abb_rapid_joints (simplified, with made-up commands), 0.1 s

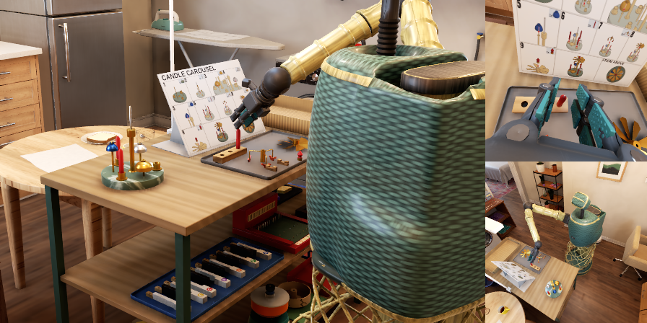R joints 126 41 43 123 47 52 99, 773 -171 131, 72 3 -69, 4 -100 0, 32. Torso joints 587. Base. Camera -852 1111 708, 74 -59 -33, -62 -79 2
MoveAbsJ [126.4,41.3,42.7,123.5,46.6,51.7,99.0], v10, fine, tool0;
g_MoveTo 31.9;
Set_torso [586.7];
Set_base [0.0,0.0,0.0];

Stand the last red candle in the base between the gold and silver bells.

MoveAbsJ [126.2,41.2,42.7,123.3,46.5,51.6,99.1], v10, fine, tool0;
Set_base [0.1,0.0,0.0];
